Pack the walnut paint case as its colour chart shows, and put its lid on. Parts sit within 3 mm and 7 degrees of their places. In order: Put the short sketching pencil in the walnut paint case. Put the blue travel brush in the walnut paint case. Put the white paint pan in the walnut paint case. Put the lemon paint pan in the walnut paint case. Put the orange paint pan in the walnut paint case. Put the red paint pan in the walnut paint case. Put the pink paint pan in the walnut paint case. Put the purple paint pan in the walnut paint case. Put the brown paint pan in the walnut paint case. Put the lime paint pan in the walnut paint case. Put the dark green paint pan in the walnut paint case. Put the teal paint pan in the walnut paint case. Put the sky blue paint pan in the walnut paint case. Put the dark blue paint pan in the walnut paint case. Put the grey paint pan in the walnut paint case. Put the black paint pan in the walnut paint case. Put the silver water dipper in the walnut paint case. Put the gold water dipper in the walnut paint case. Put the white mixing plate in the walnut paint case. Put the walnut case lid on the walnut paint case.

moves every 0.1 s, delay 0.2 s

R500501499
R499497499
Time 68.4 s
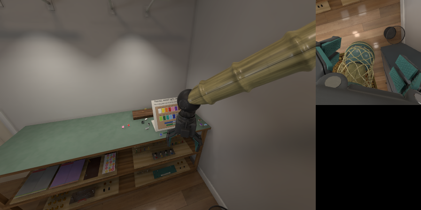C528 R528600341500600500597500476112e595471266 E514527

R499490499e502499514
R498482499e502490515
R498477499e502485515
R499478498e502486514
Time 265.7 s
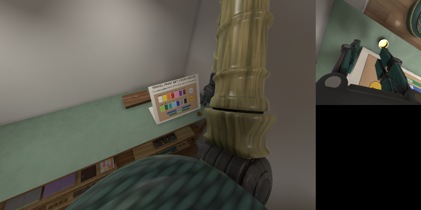C548 R592658396500600501414500449046e555490364 E467548

R488523486500506500500
R494516493
R498508498
hold
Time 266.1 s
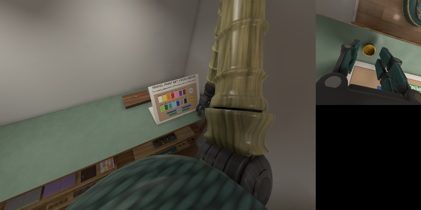C548 R587668389500600500408500460046e560496367 E467548

hold
hold
R500508499
R500516499
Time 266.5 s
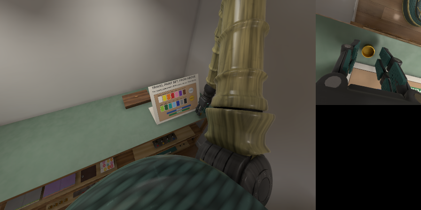C548 R587669389500600500409500460046e560496368 E467548

R500514500
hold
R499500499
R499499499500500500479
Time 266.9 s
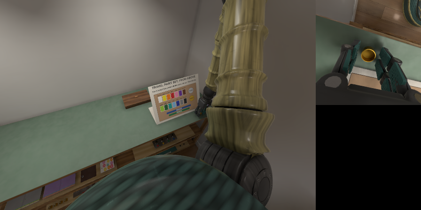C548 R586674389500600500409500460046e564500369 E467548

hold
hold
hold
hold
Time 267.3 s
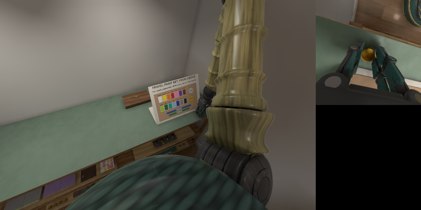C548 R587674389500600500409500460029e564500370 E467548

R500500499500500500495
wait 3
R500495500500501500490
R501489501
R506478505
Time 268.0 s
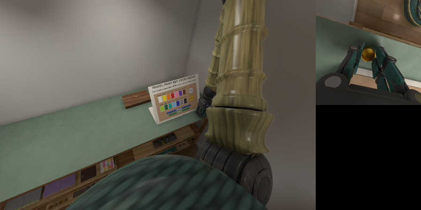C548 R587674389500600500408500460029e563499370 E467548

R513469511
R522462520e479482489
R527460527e480486491
R528461532e478492495
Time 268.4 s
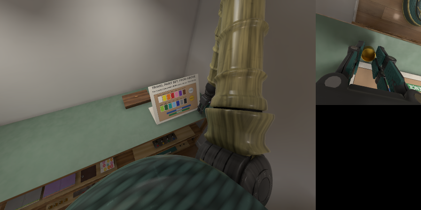C548 R591664393499600500408499460028e556493366 E467548

R525463536e478497499
R518465541
R512467545
R504470549
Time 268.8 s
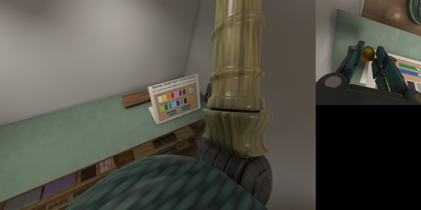C548 R602647407499600500408499460028e548490365 E467548

R497475552
R489481553
R483486553
R478491553
